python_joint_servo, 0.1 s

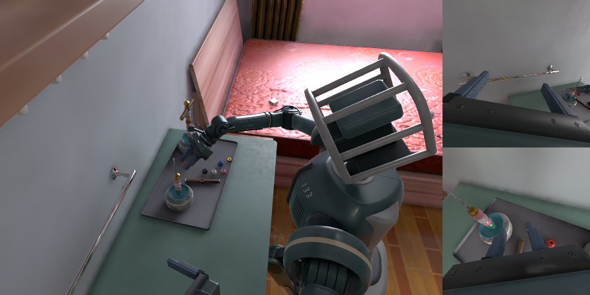R joints 53 48 -56 97 -108 49 -5, 585 -164 899, 54 52 -66, 69 -72 -2, 42. L joints -1 42 59 142 -104 77 -5, 367 394 1157, 98 -16 -14, -19 -97 -16, 110. Torso joints 352. Base. Camera 151 594 1769, 26 -69 -68, -94 -34 0
right.servo_j([0.933, 0.843, -0.976, 1.687, -1.888, 0.854, -0.086])
right.gripper.move(0.042)
left.servo_j([-0.023, 0.727, 1.036, 2.478, -1.824, 1.350, -0.087])
left.gripper.move(0.110)
torso.move(0.352)
base.move(0.000, 0.000, 0.000)

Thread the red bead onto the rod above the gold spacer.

right.servo_j([0.865, 0.860, -0.962, 1.592, -1.875, 0.737, -0.158])
